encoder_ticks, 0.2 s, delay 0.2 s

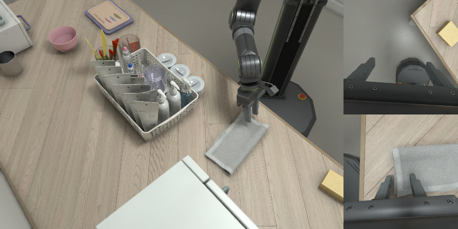R joints 1 9 101 19 -86 -52, 455 -241 38, 26 19 -95, 80 -59 10, 38. L joints 49 11 68 14 -116 8, 641 235 232, 0 0 -100, 0 -100 0, 110. Torso joints 800. Camera 1094 -447 953, -56 -8 -82, -9 100 -3
2065,2147,3196,2267,1066,1458,38,2604,2177,2824,2204,730,2143,110,800

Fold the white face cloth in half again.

2066,2142,3142,2270,1109,1441,28,2606,2177,2821,2203,731,2143,110,800
